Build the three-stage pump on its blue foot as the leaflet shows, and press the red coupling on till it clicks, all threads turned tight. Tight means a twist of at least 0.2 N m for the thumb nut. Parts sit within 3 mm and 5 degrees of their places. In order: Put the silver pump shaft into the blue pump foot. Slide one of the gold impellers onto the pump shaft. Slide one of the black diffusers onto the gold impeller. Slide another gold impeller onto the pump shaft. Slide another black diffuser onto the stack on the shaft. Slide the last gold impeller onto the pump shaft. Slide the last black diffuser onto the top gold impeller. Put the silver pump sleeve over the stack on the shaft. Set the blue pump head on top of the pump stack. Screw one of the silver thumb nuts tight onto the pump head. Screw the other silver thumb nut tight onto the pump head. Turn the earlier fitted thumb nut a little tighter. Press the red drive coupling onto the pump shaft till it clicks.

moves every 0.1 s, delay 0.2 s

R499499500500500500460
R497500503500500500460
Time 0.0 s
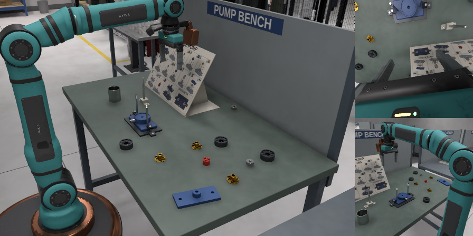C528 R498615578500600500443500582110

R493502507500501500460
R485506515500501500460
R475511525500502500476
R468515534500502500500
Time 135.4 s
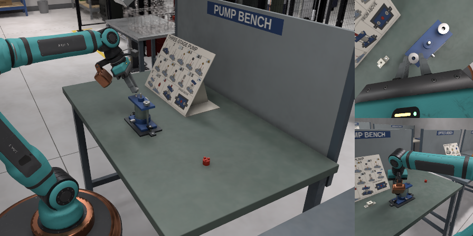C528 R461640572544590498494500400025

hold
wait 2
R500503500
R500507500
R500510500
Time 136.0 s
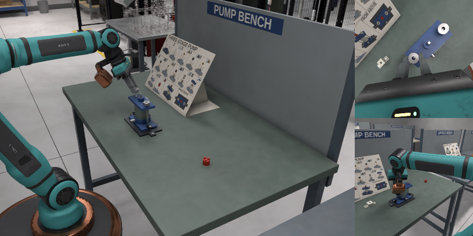C528 R462641571544590498494500400025

R499510500
R499507499
hold
hold
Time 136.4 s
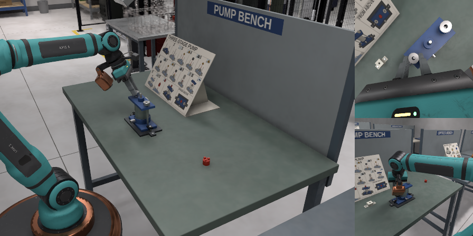C528 R462644571544590497494500400025

R499502500500500501510
hold
hold
hold
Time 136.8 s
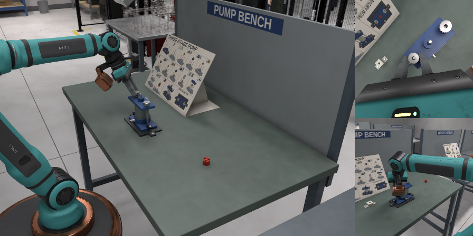C528 R462644571544590498494500400035

R500499499500499500500
R500499499500496503500
R499499500500493507500
R499499500499486515500
R500500500498480521500
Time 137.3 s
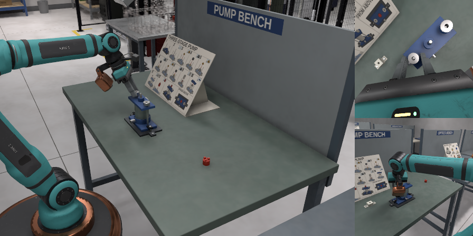C528 R462645571543590498496500400035

R501500500497476525500
R500500500496475526500
R500499500495480521500
R500499500496486515464
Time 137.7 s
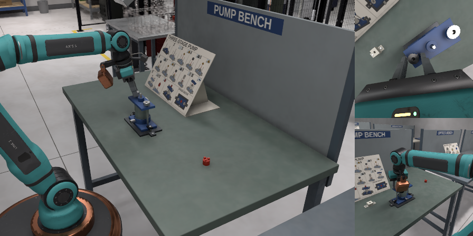C528 R462645571522598503517499401035

R499499500497492508500
hold
hold
R499499499500504500500
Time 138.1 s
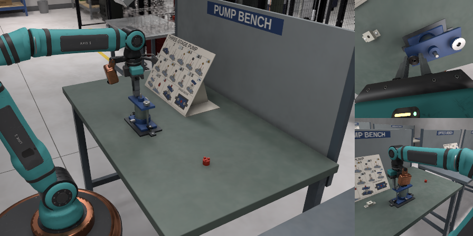C528 R462645572501600501537501407025

R499500499500523500500
R499500499500544500500
R499500499500560500500
R499500499500566500500
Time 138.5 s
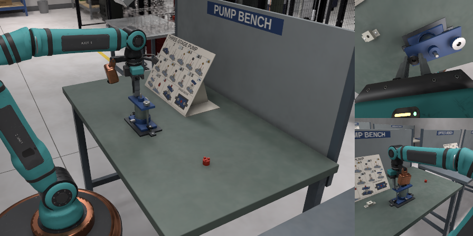C528 R462645572500600500530500405025

R499500500500568500500
R499500500500568500500
R499500500500568500500
R499500500500568500500
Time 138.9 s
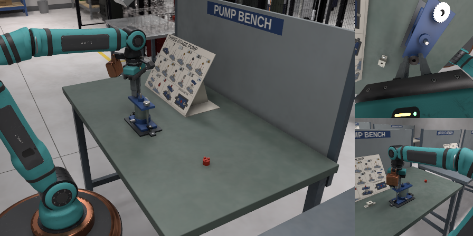C528 R462645571500600500456500410025

R499500500501568500500
R499500500501568499500
R500500500500568499500
R500500500500568500500
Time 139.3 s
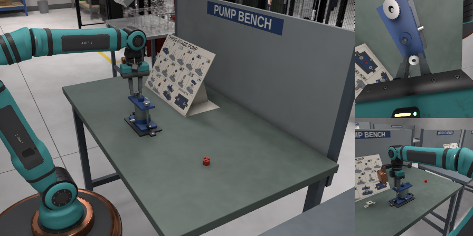C528 R462645571499600500404499473024

R500500500500568499500
R500500500500568499500
R500500500500568499500
R500500500500568499500
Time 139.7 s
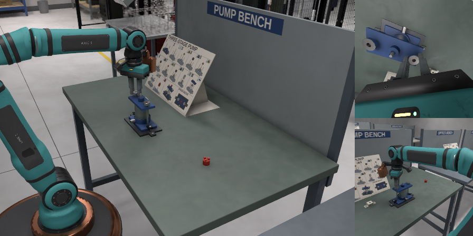C528 R462645571499600500416499554024

R500500500500568499500
R500500500500568500500
R500500500500568500500
R500501500500568500500
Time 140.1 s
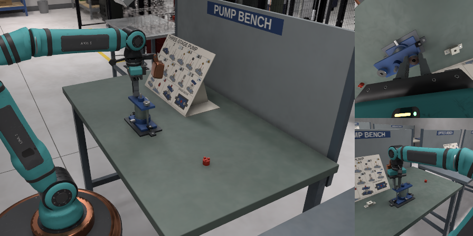C528 R461645571500600500483500599024

R500501500499567500500
R500501499499568500500
R500501499500568500500
R500501499500568500500
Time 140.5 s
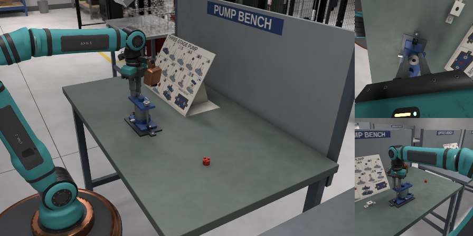C528 R462645572500600500562500579024

R500501499500568500500
R500501499500568500500
R500501499500568501500
R500501499500565501500
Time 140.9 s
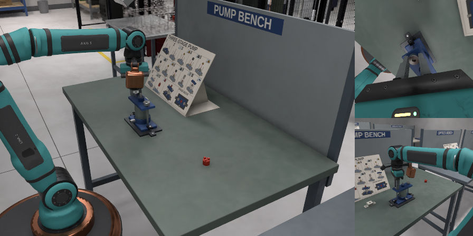C528 R462645572500600500600500507024

R500501499500547500500
hold
hold
R499501499500501500500
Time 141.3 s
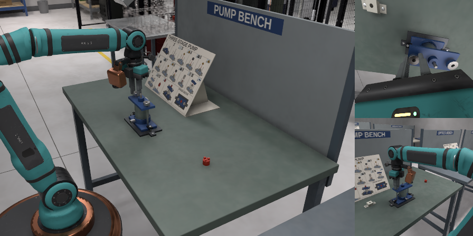C528 R462645572500600500576500435024

hold
hold
R499501499500500500512
hold
hold
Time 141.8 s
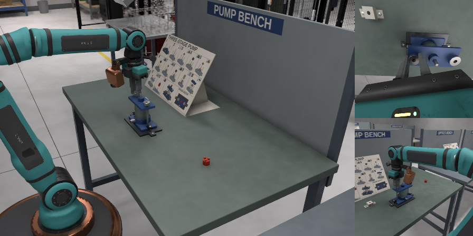C528 R462645572500600500572500430024

hold
R499499500500497500500
R500499500500479500500
R500499500500456500500
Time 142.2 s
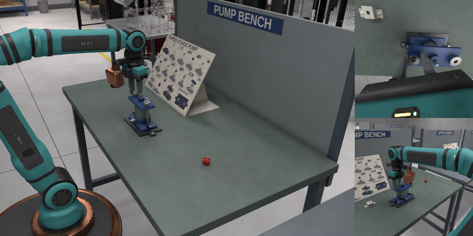C528 R462646571500600500572500430036

R499499499500439500500
R499499499500433500500
R499499499500432500500
R499499500500432500500
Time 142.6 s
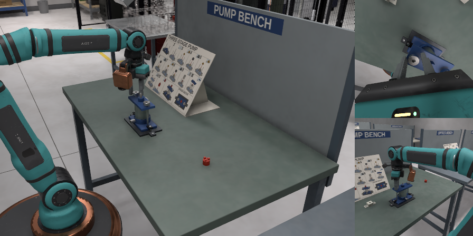C528 R462646572500600500597500476036

R499499500500432500500
R499499499500432499500
R499499499500432499500
R499499499501432500500
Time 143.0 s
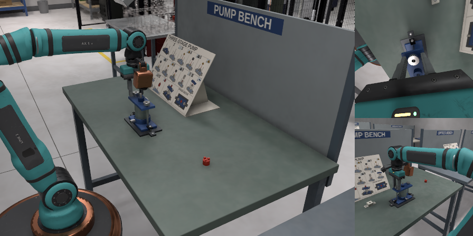C528 R462646572499600500583501556036

R499499500500432500500
R500499499500433500500
R499499499500432499500
R499499499501432500500
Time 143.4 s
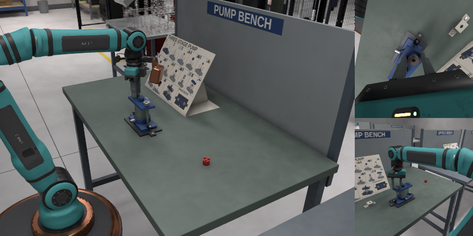C528 R462646572500600500514500599036

R499499500501432500500
R500499500500432500500
R500499499500432500500
R499499499500432500500
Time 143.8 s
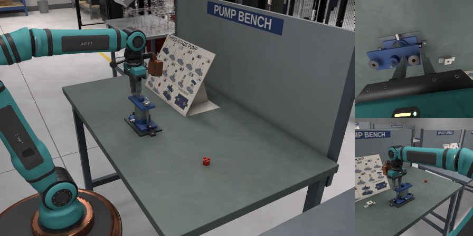C528 R462646572500600500436500577036

R499499499500433500500
R499499500500433500500
R499499500500432500500
R499499499500432500500
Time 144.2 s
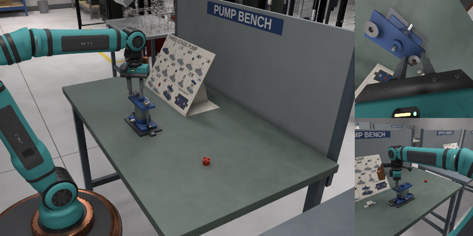C528 R462646572500600500400500493036

R499499499500432500500
R500499499500432501500
R500499500500432501500
R500499500500432500500
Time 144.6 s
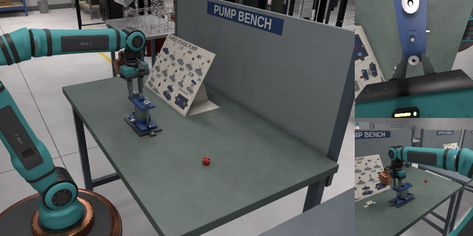C528 R462646571501600500430501428036

R499499500500432500500
R499499499500435500500
R499499499500453500500
hold
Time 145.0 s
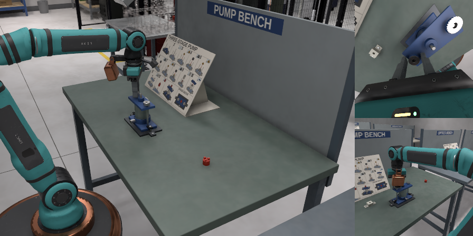C528 R462646572500600500507500400036

hold
R499499500499499500464
hold
hold
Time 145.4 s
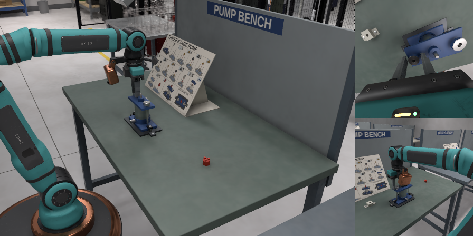C528 R462646571500600501537501407036

hold
R499499500500503499500
R499499500500521499500
R499499500500544500500
R499499500500561500500
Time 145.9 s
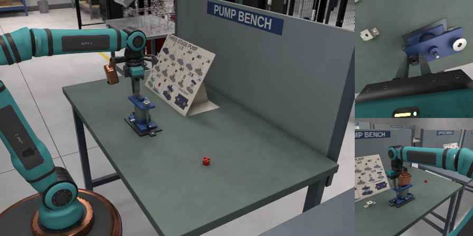C528 R462646571500600500537500407026

R499499500500567500500
R499499500500568500500
R499499500500568500500
R499499500500568500500
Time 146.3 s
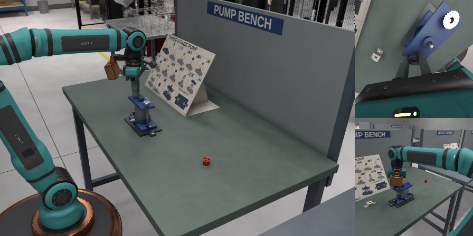C528 R462646571500600500476500403026

R499499500500568500500
R500499500500568500500
R500499500500569500500
R500499500500569500500
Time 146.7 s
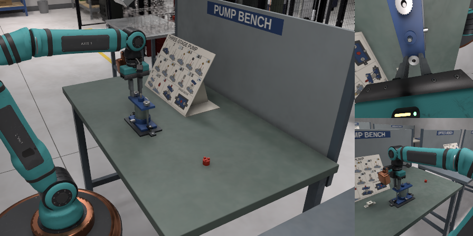C528 R462646571500600500412500453026

R500499500500569500500
R500499500500568500500
R500499500500568500500
R500499500500568500500
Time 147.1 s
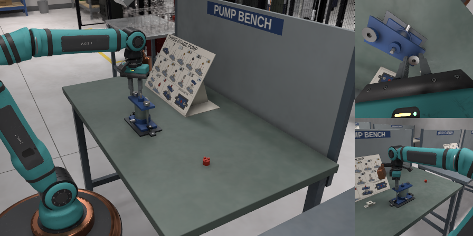C528 R462646571500600500406500534026

R500499500500569500500
R500499500500569500500
R500499500500568499500
R500499500500568499500
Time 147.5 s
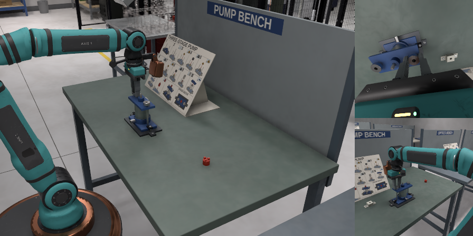C528 R462646571499600500462500593026

R500499500500568500500
R500499500500569500500
R500499500500569500500
R500499499500568500500
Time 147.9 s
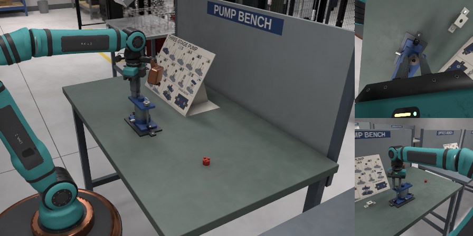C528 R462646571500600500553500585026

R500499499500568500500
R500498499500568500500
R500498499500569500500
R500498499500569500500
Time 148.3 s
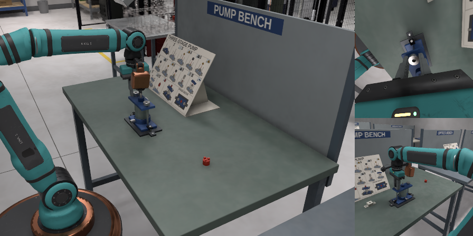C528 R462646572500600500596500528026

R500498499500566500500
R500498499500547500500
R500498499500525500500
hold
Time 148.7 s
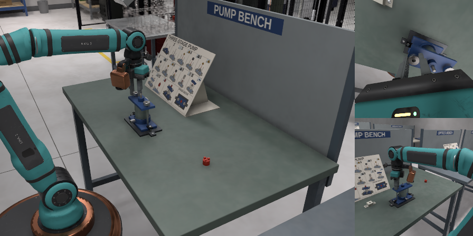C528 R462646572500600500585500448026

hold
hold
R499498499500500500510
hold
